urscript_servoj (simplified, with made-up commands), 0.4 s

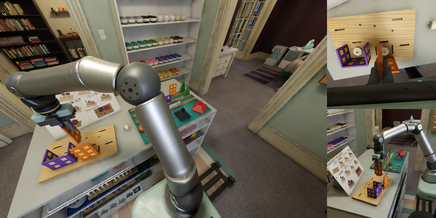R joints -6 26 45 83 -19 78 58, 457 326 201, 0 0 -100, -10 -100 0, 5. Torso joints 484. Base. Head -29 44. Camera 4 109 600, 63 -36 -69, -49 -87 0
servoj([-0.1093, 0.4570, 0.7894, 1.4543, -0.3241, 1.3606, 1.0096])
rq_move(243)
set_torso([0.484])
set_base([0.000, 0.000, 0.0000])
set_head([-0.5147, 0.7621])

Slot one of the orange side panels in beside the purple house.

servoj([-0.1795, 0.5233, 0.7651, 1.5642, -0.3781, 1.2041, 1.1000])
rq_move(255)
